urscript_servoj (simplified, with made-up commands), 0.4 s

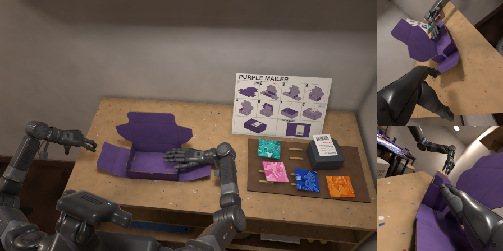R joints 50 23 -29 53 102 -86 -81, 535 -129 9, -8 49 -87, 4 87 49, 31, tips 56 103 75, 27 144 97, 4 153 102, -18 145 97, -39 124 84. L joints 53 52 -31 85 90 -83 -59, 523 323 118, 16 5 -99, -27 96 0, 96, tips 15 13 123, 23 -106 124, 6 -106 125, -10 -40 66, -21 -39 60. Torso joints 275. Base. Camera -199 -300 1241, 62 11 -77, 12 -99 -5
right: servoj([0.8696, 0.3997, -0.5135, 0.9204, 1.7865, -1.5043, -1.4203])
right: rq_move(174)
right: set_thumb([0.056, 0.103, 0.075])
right: set_index([0.027, 0.144, 0.097])
right: set_middle([0.004, 0.153, 0.102])
right: set_ring([-0.018, 0.145, 0.097])
right: set_little([-0.039, 0.124, 0.084])
left: servoj([0.9335, 0.9128, -0.5479, 1.4833, 1.5642, -1.4554, -1.0226])
left: rq_move(0)
left: set_thumb([0.015, 0.013, 0.123])
left: set_index([0.023, -0.106, 0.124])
left: set_middle([0.006, -0.106, 0.125])
left: set_ring([-0.010, -0.040, 0.066])
left: set_little([-0.021, -0.039, 0.060])
set_torso([0.275])
set_base([0.000, 0.000, 0.0000])

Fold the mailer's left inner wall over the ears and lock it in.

right: servoj([0.8669, 0.3954, -0.5254, 0.9034, 1.7720, -1.5055, -1.4183])
right: rq_move(168)
right: set_thumb([0.057, 0.101, 0.078])
right: set_little([-0.041, 0.121, 0.087])
left: servoj([0.8863, 0.8991, -0.5531, 1.4583, 1.5479, -1.4100, -1.0649])
left: set_thumb([0.015, 0.012, 0.123])
left: set_index([0.023, -0.106, 0.125])
left: set_ring([-0.010, -0.040, 0.065])
